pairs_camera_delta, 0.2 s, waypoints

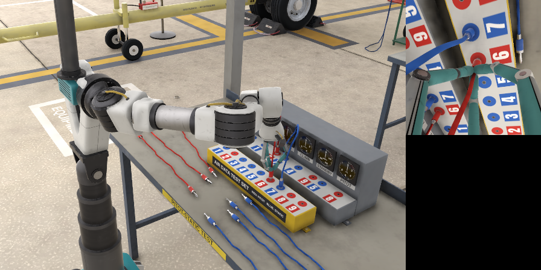R 251 116 1611, 11 79 60, -98 -3 22, 2, tips 0 -5 199, 7 3 199, -7 5 199. Base. Camera 1020, 1 -87 -49

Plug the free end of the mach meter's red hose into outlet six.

position x=+0 y=+6 z=+4 grip=+56 thumb thumb_x=+0 thumb_y=+34 thumb_z=-17 index index_x=-41 index_y=-23 index_z=-25 middle middle_x=+41 middle_y=-24 middle_z=-25 | base forward=+0 left=+0 turn_left=+0.0
